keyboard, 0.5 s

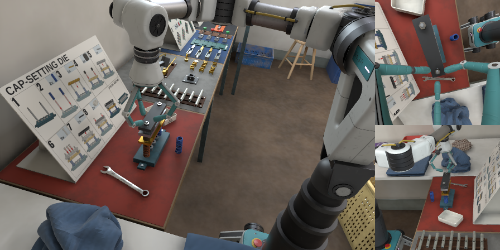R -74 462 597, 0 100 0, 49 0 -87, 36, tips 0 -25 167, 21 12 168, -21 12 168. Base. Camera 597, 6 60 80, 100 -9 0

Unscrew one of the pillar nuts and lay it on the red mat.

> d1 f7 w1 q1 x10 thumb 0 5 0 index -4 -3 0 middle 5 -4 0
